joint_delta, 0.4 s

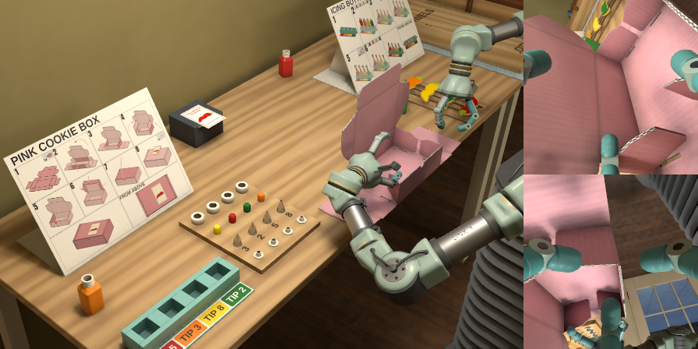R joints 103 35 -110 98 -79 76 63, 467 -92 101, -18 37 -91, -82 45 35, 51, tips 0 -34 135, 29 17 135, -29 17 135. L joints 30 51 -30 100 -72 62 156, 498 162 103, 24 -95 -19, -86 -12 -49, 105, tips 0 61 146, 52 -30 147, -51 -31 147. Torso joints 307. Base. Camera -359 1406 1123, 59 -56 -59, -68 -73 1

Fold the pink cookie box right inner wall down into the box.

R491607481579461399854499t500501499i500500500m501500500 L490487495477502507481522t500506500i500499500m467506490 B500500500
